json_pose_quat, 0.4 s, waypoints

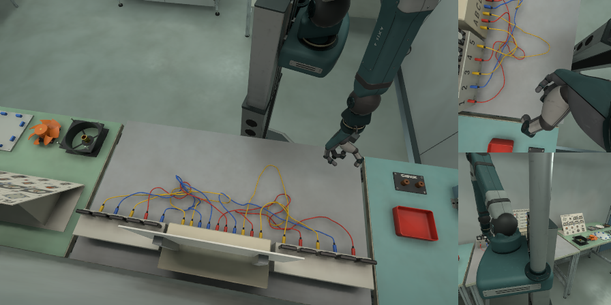R 291 -350 222, 67 -36 -65, -66 12 -74, 39, tips 15 9 116, 15 84 117, 6 44 75. Base. Camera 68 -780 943, -19 40 -90, 92 39 -1
{"arm": {"position": [0.291, -0.350, 0.222], "rotation": [0.175, -0.545, 0.726, -0.381], "gripper": 0.039, "thumb": [0.015, 0.009, 0.116], "index": [0.015, 0.084, 0.117], "middle": [0.006, 0.044, 0.075]}, "base": [0.000, 0.000, 0.000]}

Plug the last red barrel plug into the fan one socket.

{"done": true}
